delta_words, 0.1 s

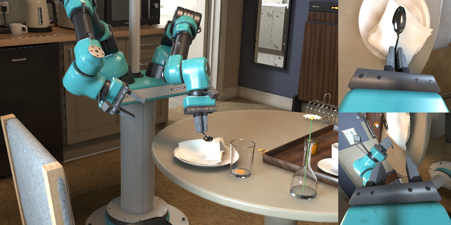R -92 393 1379, 86 50 13, -49 87 -9, 50. L 113 472 1427, 9 91 -41, -98 0 -22, 6. Camera 554, 1 28 96, 100 -2 0

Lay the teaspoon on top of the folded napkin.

L left 9 down 12 near 12 tipaway 0 close 6
